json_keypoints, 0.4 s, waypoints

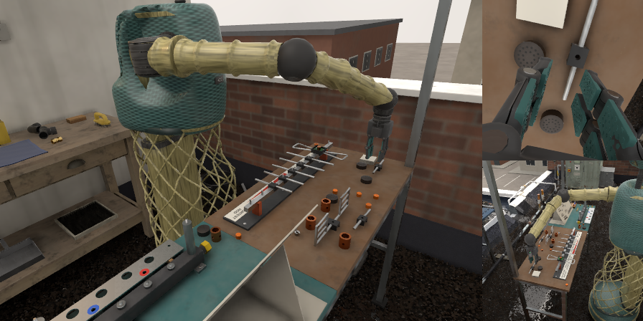R 807 198 78, -1 0 -100, 98 -20 -1, 35. Base. Camera 888 -1019 616, -46 77 -44, 87 49 -5
{"arm": {"points": [808.4, 197.9, 197.7, 780.1, 203.1, 78.0, 834.1, 191.9, 77.5]}, "base": [0.0, 0.0, 0.000]}

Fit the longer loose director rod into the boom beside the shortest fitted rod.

{"arm": {"points": [824.8, 223.1, 189.4, 797.7, 227.3, 69.4, 852.1, 218.1, 69.5]}}
